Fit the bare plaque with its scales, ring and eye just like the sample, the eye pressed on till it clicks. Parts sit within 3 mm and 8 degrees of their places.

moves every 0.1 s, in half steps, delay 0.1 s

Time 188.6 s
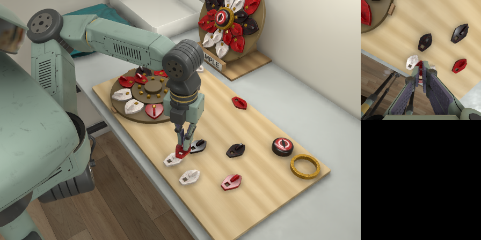C545 R497668408500600499597499477006e413614441

R429502628502404501500e387502456
R431500624502406501500e402498453
R431500624502406501500
R431500624502406501500
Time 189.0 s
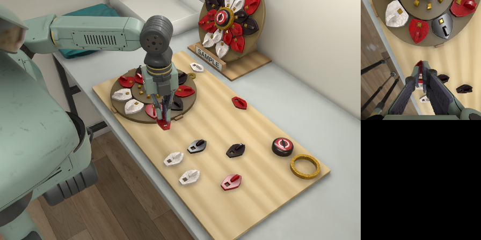C545 R482668434501600500590500543006e392614431

R430502626502406501500
R431502629502406501500
R432502627502408501500
R433504621502412501500e490494490
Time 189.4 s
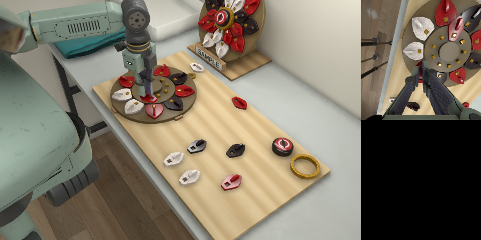C545 R468668459500600499545500589006e384611424

R443516603502432501500e496506500
R457532579502456501500
R477534549502478501500
R491524520
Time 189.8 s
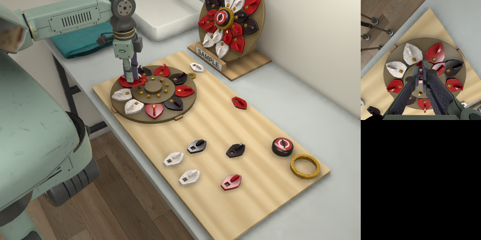C545 R458673476500600499510501599006e384613424

R500512504
hold
hold
hold
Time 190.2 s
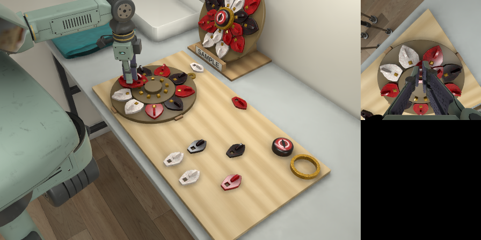C545 R458674476500600500510500599006e384614425

hold
R502508501
R502516501
R500520500
R500516500
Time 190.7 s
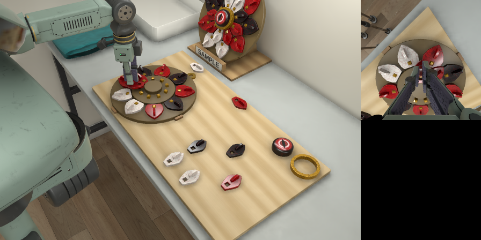C545 R458676477500600500510500599006e384614425

R500514500
hold
hold
R499502497
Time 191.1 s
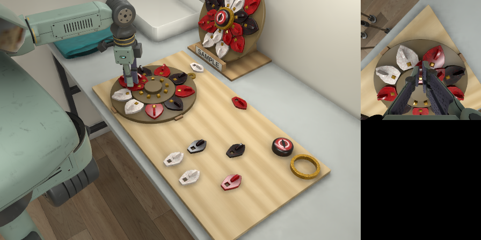C545 R458678477500600500510500599006e383615425

hold
R498498499
hold
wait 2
R498500499500500500509
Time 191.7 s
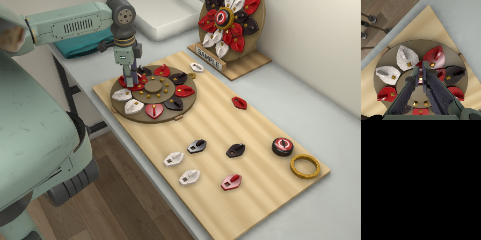C545 R458678476500600500510500599006e383615425

hold
hold
hold
hold
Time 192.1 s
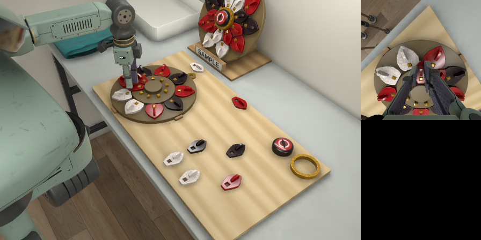C545 R458678476500600500510500599015e383615425

hold
R500488500
R507476504
R537466519500506500500
R576468537500514500504
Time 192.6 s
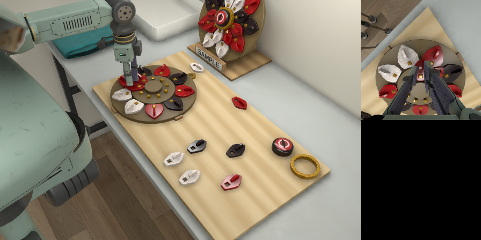C545 R460674478500600500511500599015e386613426

R610480554500532500500
R625492560500548500500
R632500564500560500500
R633500565502564501500
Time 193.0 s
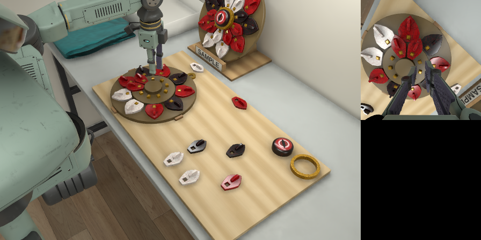C545 R484671490500600499540501591019e409615440

R633502565503564499500
R628506562503560499500
R608522553503546499500
R581534540503528499500
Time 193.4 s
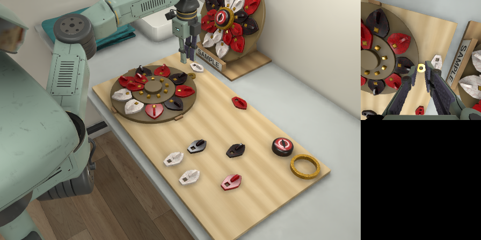C545 R509672502500600499573501568019e439620447

R548534525503514499500
R518524513
R501512505
hold
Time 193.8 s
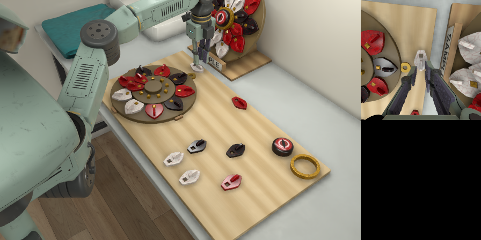C545 R515678506500600499577501564019e447624447

R500502500
hold
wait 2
R500512500
R500522500
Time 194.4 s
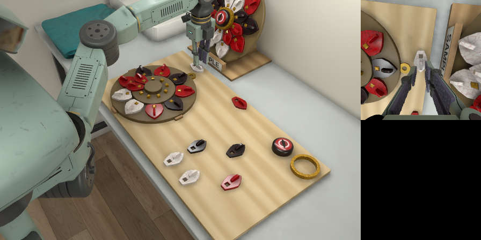C545 R515678506500600500577500564019e447624447

R500526500
R500518500500500500487
R500512500
R500508500
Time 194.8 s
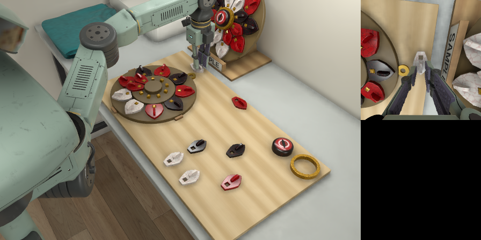C545 R515682505500600500577500564016e446626448

hold
hold
hold
R500492500500500500497
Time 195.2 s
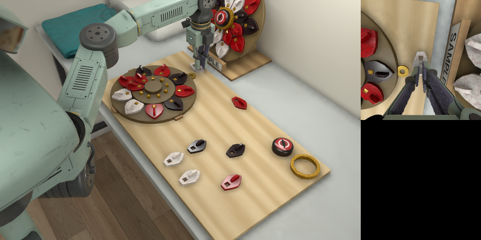C545 R515683505500600500577500564006e446626448

R497478498500502500500
R485452489500504500500
R469434478500510500500
R444434461500532500500
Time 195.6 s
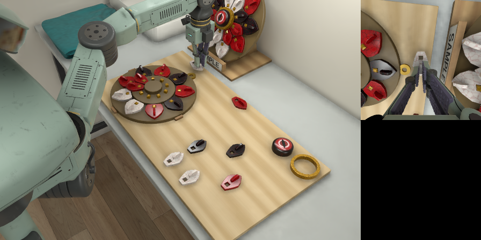C545 R513677504500600500578500562006e442622447

R425452446500556500500e396480493
R414474437498576499500e384492489
R411488435497588501500
R407496433497594501500
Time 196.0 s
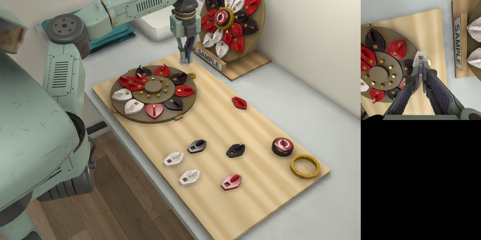C545 R498668493500600501597499524006e419618444

R410500432497592501500
R410502432497592501500
R408502431497592501500
R407502433499592502500
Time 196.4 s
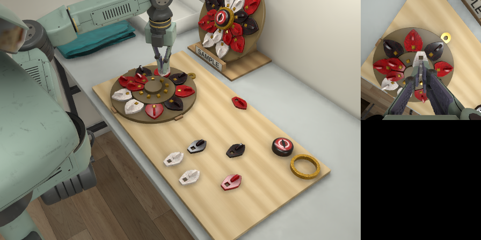C545 R482668481500600501595500469006e403620439

R414506437499584502500e411502446
R427520447497564501500e424498447
R445532459497538501500e444512461
R467532477497518501500e468520479
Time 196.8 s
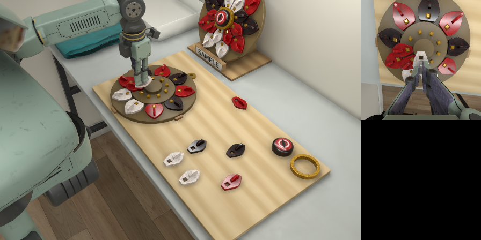C545 R464670466500600501560501420006e382622426

R487520490
R498510499
hold
hold
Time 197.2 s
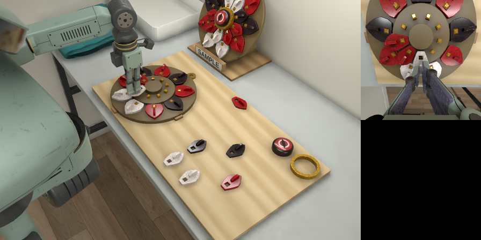C545 R461674464500600500556500417006e380624425

hold
hold
R500508500
R500516500
R500520500
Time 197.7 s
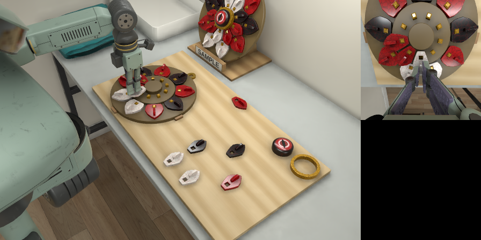C545 R461676464500600500556500417006e380625425

R500516500
R500510500
hold
hold
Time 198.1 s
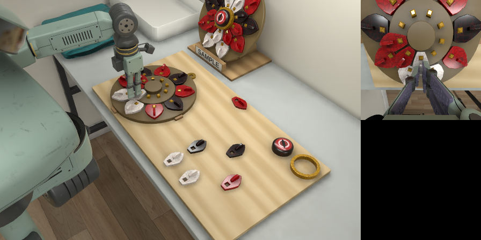C545 R461678464500600500556500417006e380626425

R500500500500500500509
hold
hold
hold
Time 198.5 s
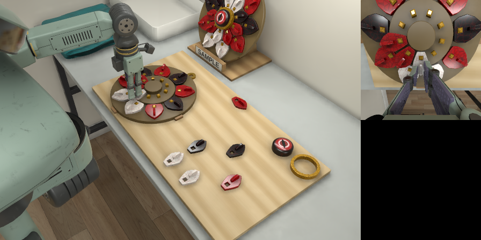C545 R461678464500600500556500417015e380626425

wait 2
R500490500
R505478499
R537468496500494500500
R576466493500484500504
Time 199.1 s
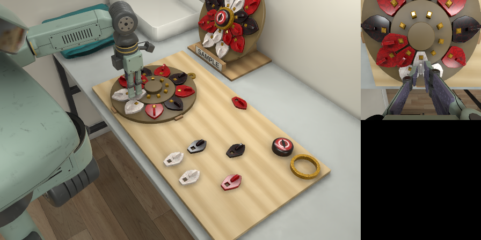C545 R461676464500600500556500417015e380625426

R609476491500460500500
R624492488500438500500
R632500488500426500500
R632500486501422498500
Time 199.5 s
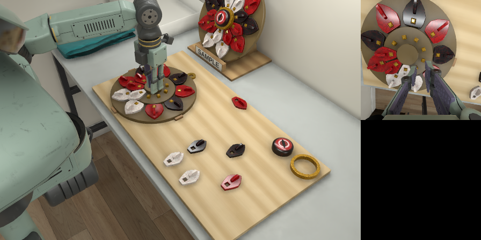C545 R484671462500600500580500440019e401616437

R634500487501418498500
R632500488501418498500
R632500488501420498500
R633500489501420498500e625494512
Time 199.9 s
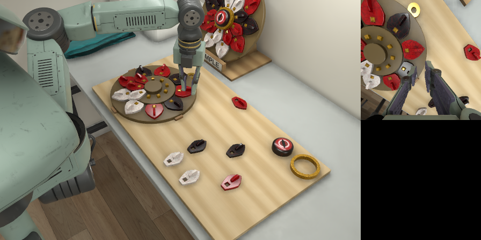C545 R512671460500600500600500494019e427611443

R633502489501422498500e625520512
R630506487501424498500e624526504
R607522490501444498500
R583534492501464498500
